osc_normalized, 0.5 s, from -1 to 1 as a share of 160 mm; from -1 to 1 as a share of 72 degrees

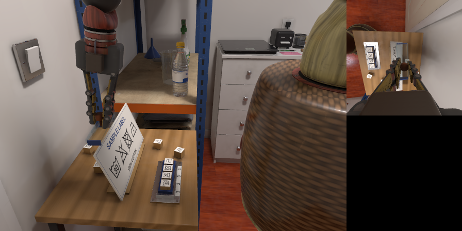R 520 168 215, 13 7 -99, 88 44 15, 21. Camera 116 547 483, 42 -79 -45, -88 -47 -1

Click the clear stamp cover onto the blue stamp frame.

[-0.533, -0.316, -0.406, -0.003, -0.002, -0.028, 0.84]
